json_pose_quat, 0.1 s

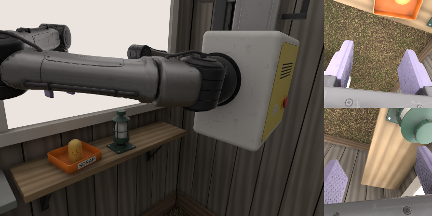R 422 32 258, 0 0 -100, 93 36 0, 94. L 499 320 302, 0 0 -100, 5 -100 0, 62. Base. Camera -176 628 464, 59 -75 -29, -77 -63 6
{"right": {"position": [0.422, 0.032, 0.258], "rotation": [0.003, -0.566, -0.824, 0.001], "gripper": 0.094}, "left": {"position": [0.499, 0.320, 0.302], "rotation": [0.000, -1.000, -0.026, -0.001], "gripper": 0.062}, "base": [0.000, 0.000, 0.000]}

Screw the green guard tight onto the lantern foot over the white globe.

{"done": true}
